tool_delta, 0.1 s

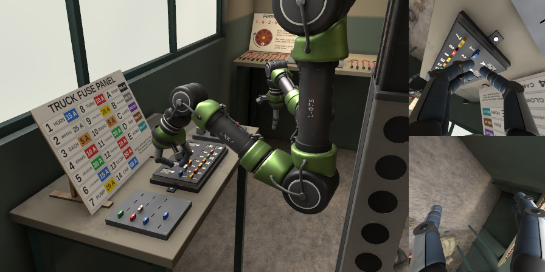R 282 570 1520, -12 78 61, -31 -61 73, 126, tips 0 -75 146, 12 74 147, -12 74 147. L -84 494 921, 9 90 44, -95 21 -24, 9, tips 0 14 145, 12 -13 146, -12 -12 147. Base. Camera 572, 0 41 91, 100 0 0

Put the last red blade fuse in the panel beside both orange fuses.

R500500500i500500500m500500500 L542544471503503500499t500500500i500500500m500500500
